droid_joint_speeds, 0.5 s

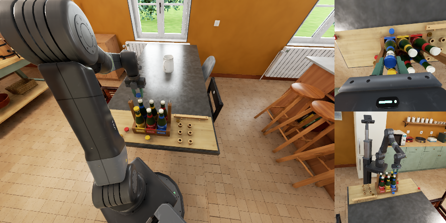R joints 40 30 82 0 68 15, 391 -362 298, 0 0 -100, -82 -58 0, 35. Torso joints 484. Base. Head -49 48. Camera -117 -61 763, 44 -50 -74, -75 -66 0

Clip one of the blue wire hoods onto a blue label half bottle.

[0.00, 0.06, 0.07, 0.00, -0.13, 0.00, 0.81, 0.000, 0.000, 0.000, 0.000, 0.00, 0.00]
